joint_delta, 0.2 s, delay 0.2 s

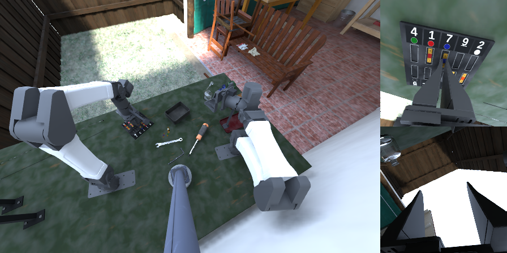R joints -13 -66 164 9 47 0, 288 -235 986, 84 50 -22, -47 86 20, 75. L joints 23 13 113 52 94 57, 325 159 872, 7 5 -100, -56 83 0, 5. Camera -96 -18 1478, 48 -13 -87, -27 -96 0

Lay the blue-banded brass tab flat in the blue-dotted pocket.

L500502506491500503496
